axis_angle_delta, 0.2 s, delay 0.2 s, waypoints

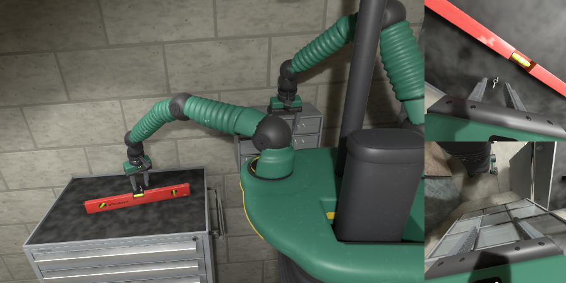R 424 116 277, 25 3 -97, -13 99 0, 96. L 372 741 34, 17 12 -98, -59 81 0, 45. Camera -645 286 769, 89 10 -45, 8 -99 -6

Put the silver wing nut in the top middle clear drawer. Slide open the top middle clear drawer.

right position: 1.0 0.0 -0.8; rotation: 0.63 0.58 -0.52 0.5
left position: 0.2 0.0 -1.8; rotation: -0.18 0.19 -0.97 0.4
